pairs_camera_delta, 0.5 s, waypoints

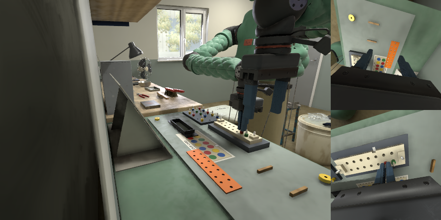R 290 65 642, 3 95 30, 36 27 -89, 5. L 219 1 383, 3 95 30, -93 13 -33, 72. Base. Camera 1193, -3 -95 -30

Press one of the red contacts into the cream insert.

R: position x=+0 y=+10 z=+3 rotation rx=-0.1 ry=-0.9 rz=-0.2 grip=-5 | L: position x=+0 y=+0 z=+0 rotation rx=-0.1 ry=+0.0 rz=+0.0 | base forward=+0 left=+0 turn_left=+0.0
